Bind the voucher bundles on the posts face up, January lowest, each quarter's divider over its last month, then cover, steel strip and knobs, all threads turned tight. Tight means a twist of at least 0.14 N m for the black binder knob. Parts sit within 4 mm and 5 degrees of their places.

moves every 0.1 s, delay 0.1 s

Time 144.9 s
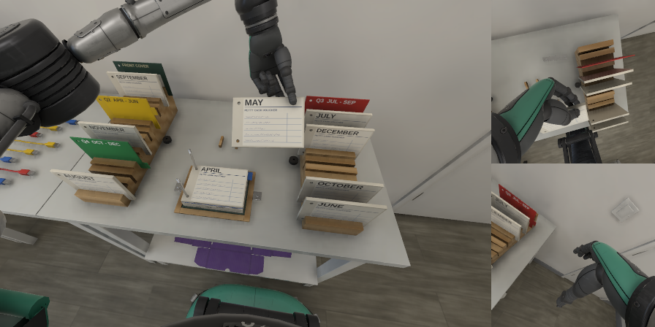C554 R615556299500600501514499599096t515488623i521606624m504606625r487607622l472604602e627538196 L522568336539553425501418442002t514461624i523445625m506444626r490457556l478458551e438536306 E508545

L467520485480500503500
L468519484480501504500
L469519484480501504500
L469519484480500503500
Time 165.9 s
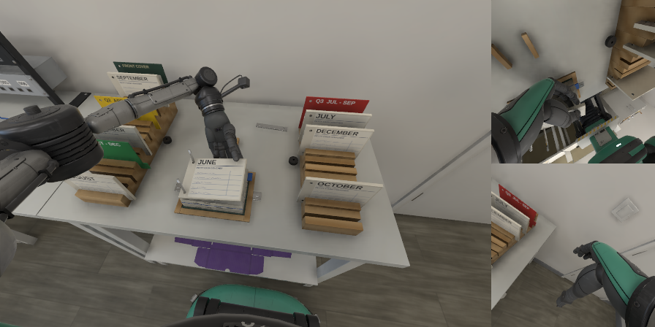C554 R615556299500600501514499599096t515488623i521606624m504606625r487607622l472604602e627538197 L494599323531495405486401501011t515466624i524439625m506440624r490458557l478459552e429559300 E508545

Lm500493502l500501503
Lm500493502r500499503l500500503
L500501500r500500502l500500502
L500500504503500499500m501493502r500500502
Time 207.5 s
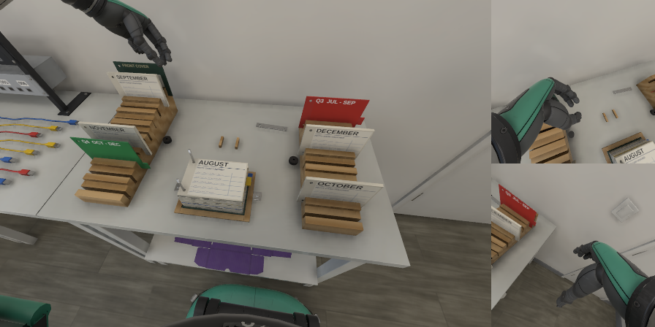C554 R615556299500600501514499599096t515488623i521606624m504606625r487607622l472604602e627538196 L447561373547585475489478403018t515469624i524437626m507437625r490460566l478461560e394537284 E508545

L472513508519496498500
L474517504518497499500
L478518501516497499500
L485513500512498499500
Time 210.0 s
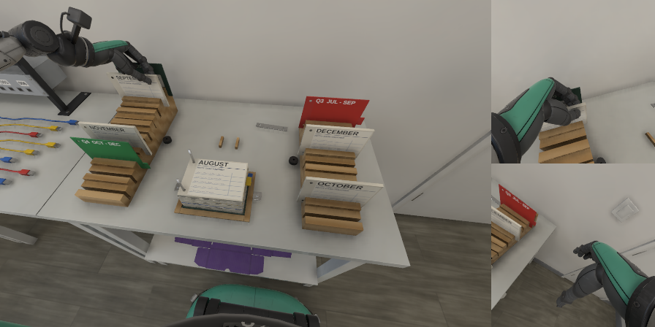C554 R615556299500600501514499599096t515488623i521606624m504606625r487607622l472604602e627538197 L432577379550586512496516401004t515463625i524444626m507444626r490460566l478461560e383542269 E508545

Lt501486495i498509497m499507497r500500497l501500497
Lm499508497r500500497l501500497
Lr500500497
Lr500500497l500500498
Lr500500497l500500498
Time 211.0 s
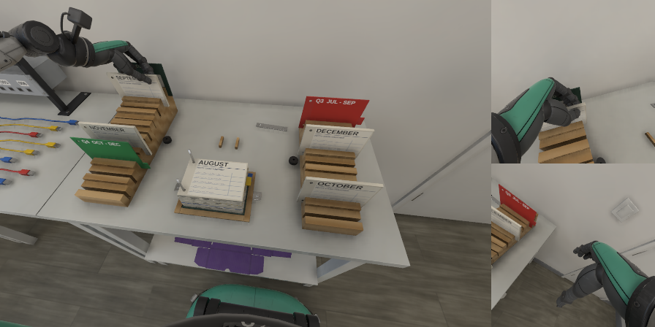C554 R615556299500600501514499599096t515488623i521606624m504606625r487607622l472604602e627538197 L432577379550586512496516401002t515462624i523445626m506445626r490459557l479460552e383542269 E508545

L500459500498500500500
L501454500494500501500
L502451500490500502500m500507496r500498499l500499499
L505453498487500503500
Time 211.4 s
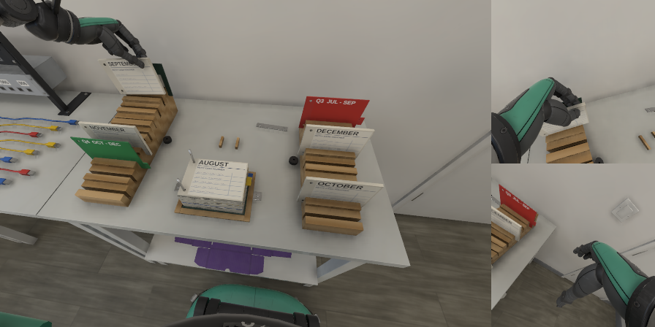C554 R615556299500600501514499599096t515488623i521606624m504606625r487607622l472604602e627538197 L432563379550586508496512401002t515462624i523446626m506445626r490459557l478459552e384540271 E508545

L511467493484500503500
L517483487482501503500
L522500481481501504500e513491515
L525509479481500504500e511493512
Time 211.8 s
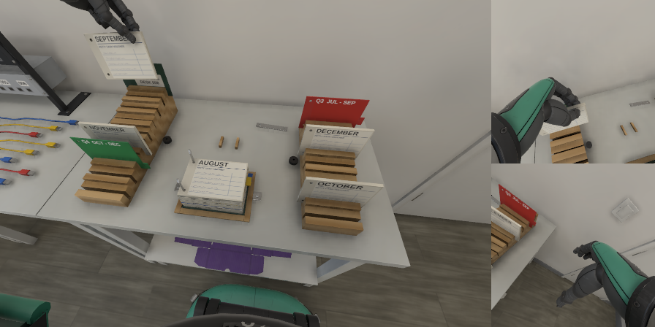C554 R615556299500600501514499599096t515488623i521606624m504606625r487607622l472604602e627538197 L436550375547588489495490401002t515462624i523446626m506445625r490457556l478458551e391535280 E508545

L527514478481500503500e511496512
L527515478481501503500
L527516478481501503500
L527515478482501503500
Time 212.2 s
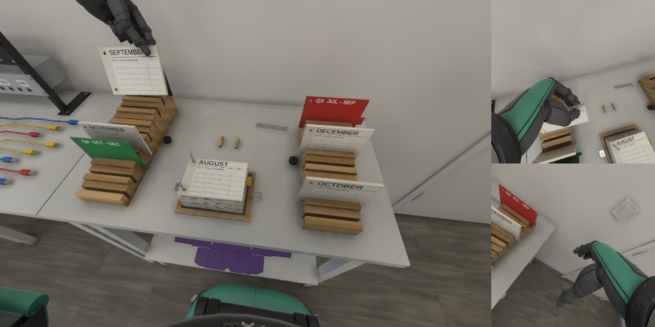C554 R615556299500600501514499599096t515488623i521606624m504606625r487607622l472604602e627538197 L447555366543583465496463407002t514462624i523446626m506445626r490457556l478458551e395533285 E508545

L527516477482500503500
L527516477481500504500
L527516477481501503500
L526516478481501503500
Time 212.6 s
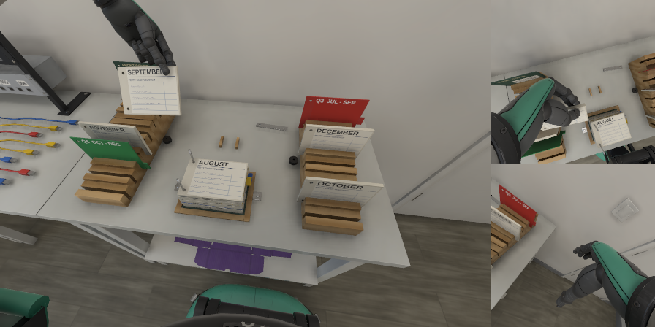C554 R615556299500600501514499599096t515488623i521606624m504606625r487607622l472604602e627538197 L458561355539573444497440420002t514463624i523446626m506444626r490457556l478458551e401534290 E508545

L526516478481501503500
L526516478482500503500e517503512
L526516478482500503500
L525515479482501503500
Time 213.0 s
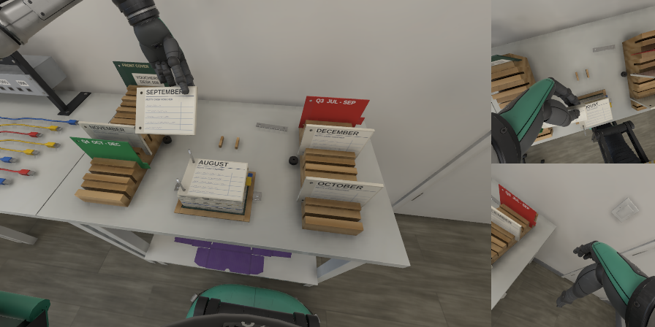C554 R615556299500600501514499599096t515488623i521606624m504606625r487607622l472604602e627538196 L469567345536556426499420440002t514463624i523447625m506444626r490457556l478458551e408536295 E508545

L525516479481501503500
L524516479481500503500
L524517478481500503500
L524517478482501503500
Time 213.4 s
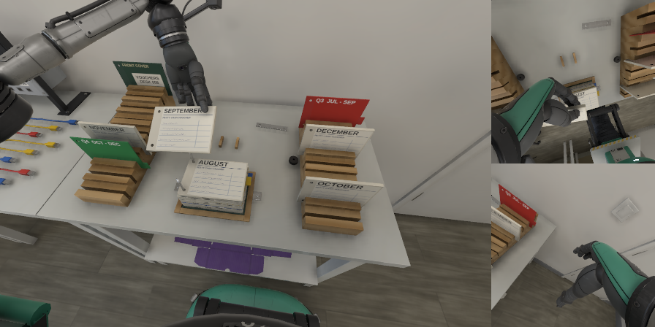C554 R615556299500600501514499599096t515488623i521606624m504606625r487607622l472604602e627538196 L480573336534535413503407463002t513463624i523447625m506444626r490457556l478458551e416540299 E508545

L525517478482501503500e521511507
L524516478482500503500i499505498m499509495e520507506
L521514481484500503500e518507505
L517512484487500502500
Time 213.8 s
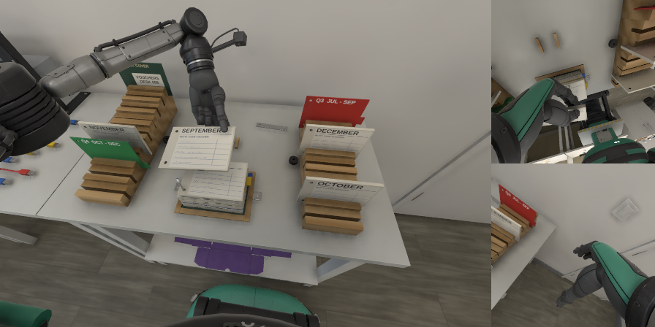C554 R615556299500600501514499599096t515488623i521606624m504606625r487607622l472604602e627538197 L490580327532512406506401489002t513463624i523447625m506444626r490457556l478458551e424545302 E508545

L510508490492500501500
L503502497497500501500
L500499500
hold
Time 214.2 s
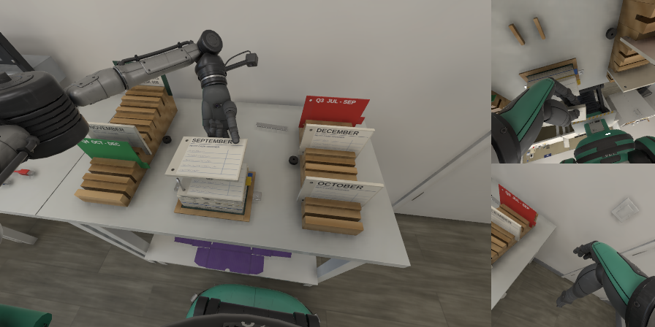C554 R615556299500600501514499599096t515488623i521606624m504606625r487607622l472604602e626538196 L495583322532501405508400502002t513463624i523447625m506444625r490457556l478458551e428548303 E508545

hold
hold
L499503500500499501500
L499506499500497502500t504486495m500509496
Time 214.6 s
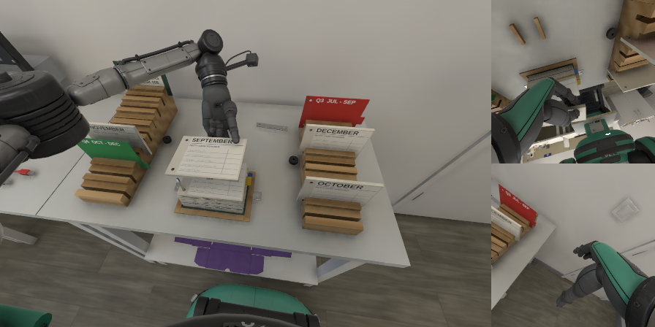C554 R615556299500600501514499599096t515488623i521606624m504606625r487607622l472604602e627538197 L495582322532501405509400502002t513463624i523447625m506444625r490457556l478458551e428548303 E508545

L499508499501497502500
L499507499501497502500
L500507499
L500508499
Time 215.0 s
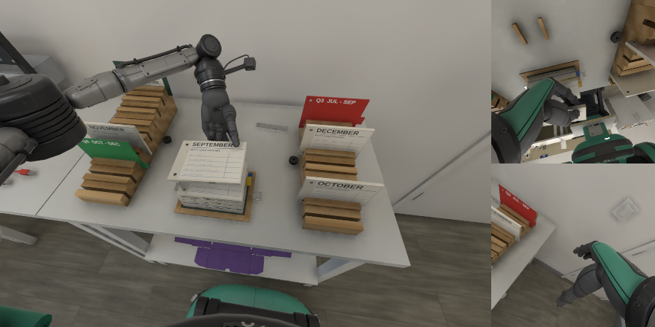C554 R615556299500600501514499599096t515488623i521606624m504606625r487607622l472604602e627538197 L495585322535503406511401501003t514463624i523447625m506444625r490457556l478458551e427549302 E508545

L500508500
L500508500500499500500
L500508500500498500500
L500508500
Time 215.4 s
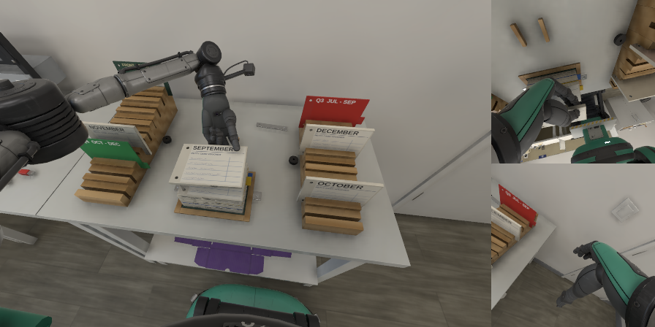C554 R615556299500600501514499599096t515488623i521606624m504606625r487607622l472604602e627538197 L495589322536503407512401501002t514463624i523447625m506444625r490457556l478458551e427550302 E508545

L500508500
L500507500
L500505500500501500500
L501502499500502500500
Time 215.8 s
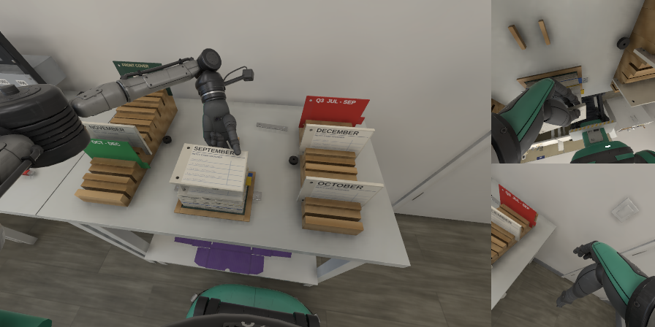C554 R615556299500600501514499599096t515488623i521606624m504606625r487607622l472604602e627538197 L495592322537503407512401501002t515463624i523446626m506445625r490457556l478458551e427552302 E508545

L501500499500502499500
hold
hold
L500500500500501500500
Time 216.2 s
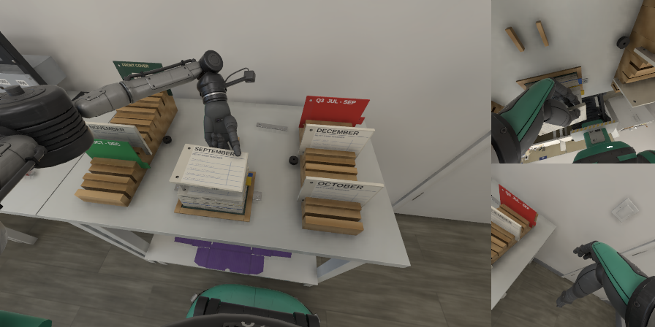C554 R615556299500600501514499599096t515488623i521606624m504606625r487607622l472604602e627538197 L495593322535503406511401501002t515463624i523446626m506445625r490457556l478458551e428552302 E508545

L499500500500502500500
L499500500500503500500
hold
L500499500500500499500
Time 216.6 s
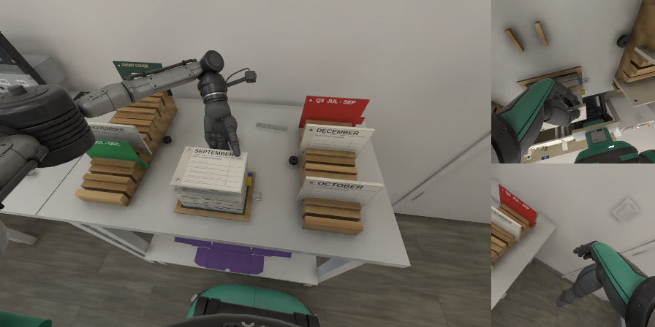C554 R615556299500600501514499599096t515488623i521606624m504606625r487607622l472604602e627538196 L495593322533503406511401501003t515463624i523446625m506445625r490457556l478458551e429552302 E508545

L500499499500498498500
L499500499499497497500
L499500500499497497500
L500500500500499498500
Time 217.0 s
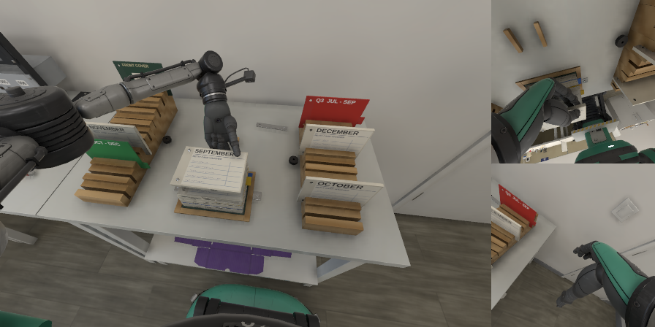C554 R615556299500600501514499599096t515488623i521606624m504606625r487607622l472604602e627538197 L495593322535502406508400501002t515463624i523446625m506445625r490457556l478458551e428553302 E508545

L500500500500501499500
hold
hold
hold
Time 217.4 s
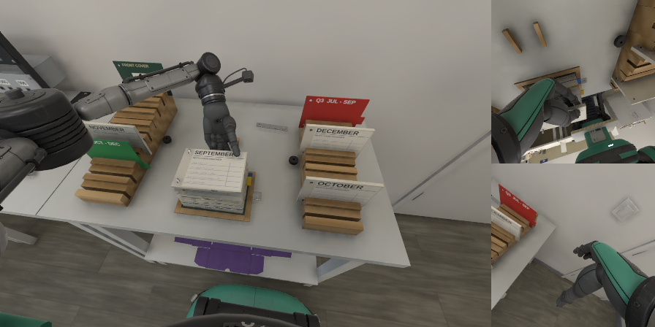C554 R615556299500600501514499599096t515488623i521606624m504606625r487607622l472604602e627538197 L494593322535500406506400502003t515463624i523446625m506445625r490457556l478458551e427553301 E508545

L500500499499500495500
L501500499498500490500
L500500500498500488500
L500501500499500490500
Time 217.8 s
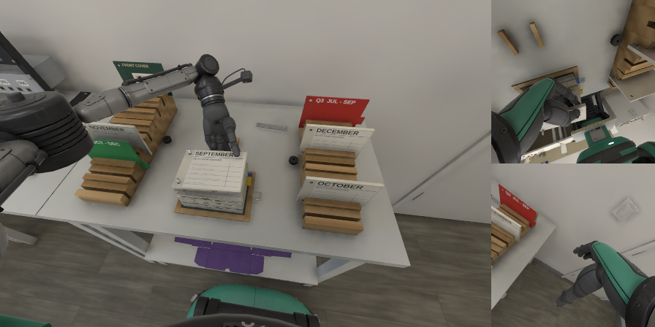C554 R615556299500600501514499599096t515488623i521606624m504606625r487607622l472604602e627538197 L495593322535497406499400503002t515463624i523446625m506445625r490457556l478458551e427555301 E508545

hold
L500500499
hold
hold
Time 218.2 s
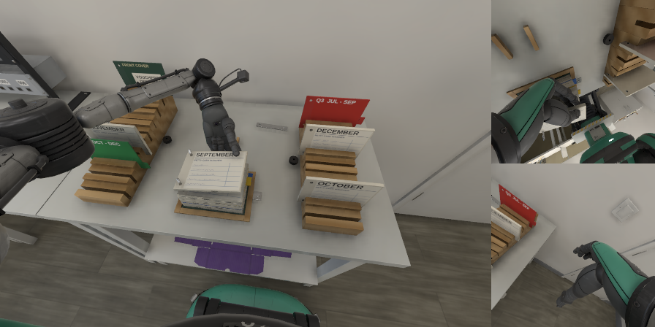C554 R615556299500600501514499599096t515488623i521606624m504606625r487607622l472604602e627538197 L495593322534493406490401503002t515463624i523446625m506445625r490457556l478458551e426556300 E508545

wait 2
L500500500t501493498i500503499m500503499
L500500501t499500500i500501500m500501500
Lt500501500i500499500m500499500
L501499502501500499500t500501500i500498500m500498500
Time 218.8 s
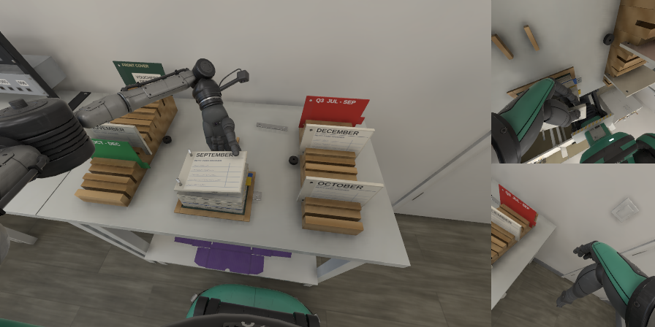C554 R615556299500600501514499599096t515488623i521606624m504606625r487607622l472604602e627538197 L494593322534493406490401503005t514465625i524446626m506445625r490457556l478458551e427556300 E508545

L501498508507500498500t501501500i500497500m500497500e500493502
L502496514513500498500t501502500i500497500m500497500e498487503
L503493516517500498500t500504500i500493500m500495500r500502504l500502503
L505490514519500498500m500495500r500501503l500501503
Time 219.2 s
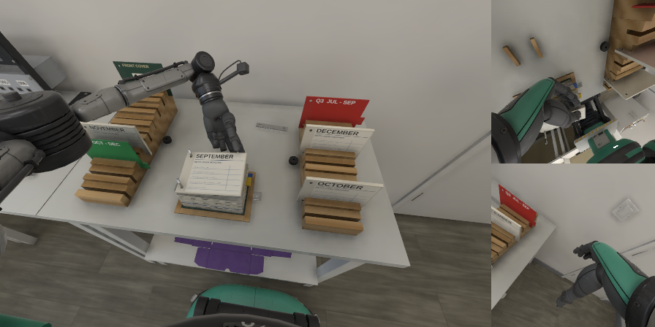C554 R615556299500600501514499599096t515488623i521606624m504606625r487607622l472604602e627538197 L495593326534504406488401491010t515467625i524443626m506441626r490457556l478458551e427554301 E508545

L508481507519499498500t500502500r500502506l500501503
L510474501519498498500r500501505l501502504
L513470498519497498500r500500504
L515470499519497498500t500499500i500501500m500502500r500500502l501501503
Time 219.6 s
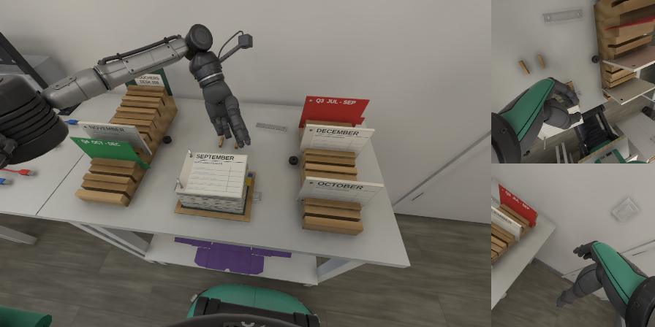C554 R615556299500600501514499599096t515488623i521606624m504606625r487607622l472604602e627538197 L499585329536529411486408464018t515469625i524437626m506436626r490459563l478461556e421548300 E508545

L519473502519497498500r500500502
L523476506519498498500l500500502
L529480510519498499500t500499500i500501500r500500502e508484505
L534483513519497499500e514484507
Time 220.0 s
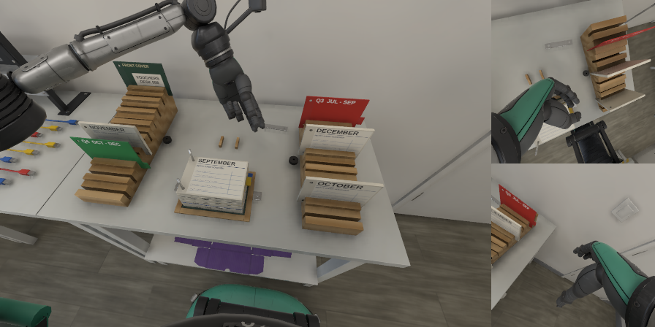C554 R615556299500600501514499599096t515488623i521606624m504606625r487607622l472604602e627538197 L508575331540551424486421440015t515468625i524438626m506438626r490459565l478461559e417542300 E508545

L538485516519497498500e519486508
L539487517519497498500
L539487518519497498500
L539487518519497498500
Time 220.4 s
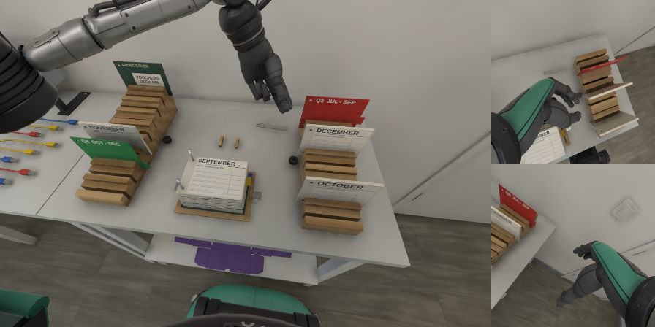C554 R615556299500600501514499599096t515488623i521606624m504606625r487607622l472604602e627538197 L523570338544569442487441420014t515468625i524439626m506438626r490459566l478461559e425536303 E508545

L539487517519497499500
L539488517519497499500
L539489516519497498500e527488503
L538491515519497498500e527488502
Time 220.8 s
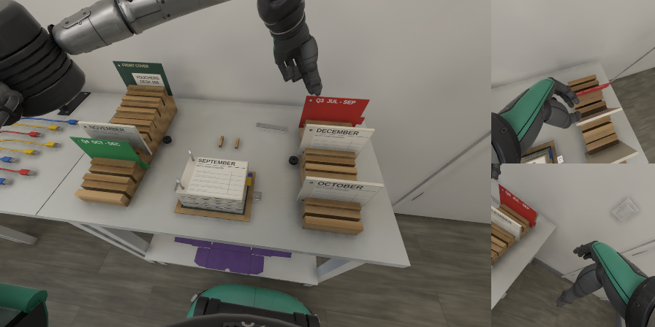C554 R615556299500600501514499599096t515488623i521606624m504606625r487607622l472604602e627538197 L540565347547581464489464407014t515468625i524439626m506438626r490459566l478461559e436531306 E508545

L537496512520497498500e526491501
L536504507520497498500
L535510502519497498500
L533516497519497499500
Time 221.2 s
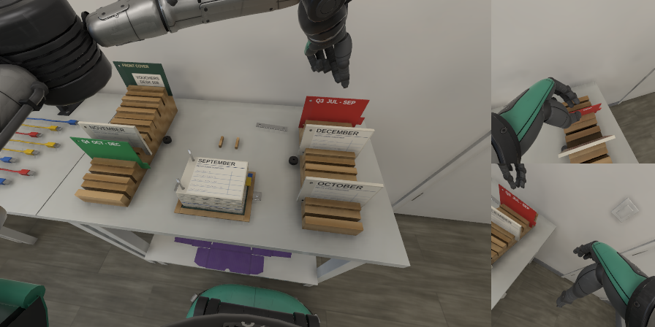C554 R615556299500600501514499599096t515488623i521606624m504606625r487607622l472604602e627538197 L555564352549586489492492401014t515468625i524439626m506438626r490459566l478461559e447528306 E508545

L528518495517498499500
L523516494514498498500
L513510497508498499500
hold
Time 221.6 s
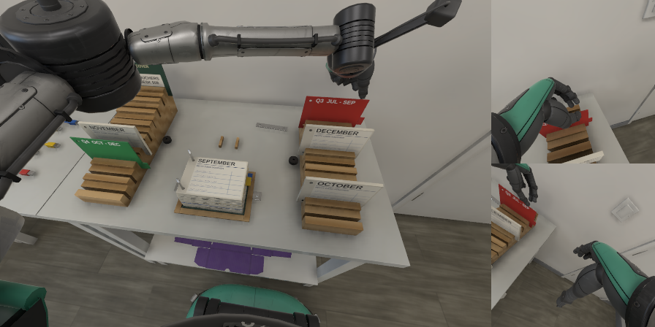C554 R615556299500600501514499599096t515488623i521606624m504606625r487607622l472604602e626538197 L567571351551586509495513401014t515468625i524439626m506438626r490459566l478461559e456530306 E508545

L500500500501500500500e501498500
Le499497500
hold
hold
